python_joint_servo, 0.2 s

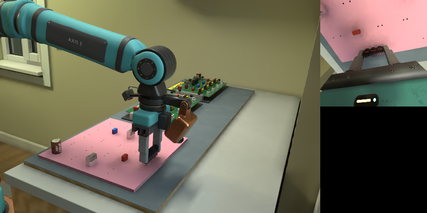R joints 3 10 92 0 78 5, 752 -38 47, 0 0 -100, 15 99 0, 57. Camera 975 -674 409, -29 90 -33, 95 32 5
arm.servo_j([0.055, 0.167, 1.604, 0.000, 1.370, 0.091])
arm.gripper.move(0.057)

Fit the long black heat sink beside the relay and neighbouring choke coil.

arm.servo_j([0.029, 0.151, 1.564, 0.000, 1.426, 0.117])
arm.gripper.move(0.047)
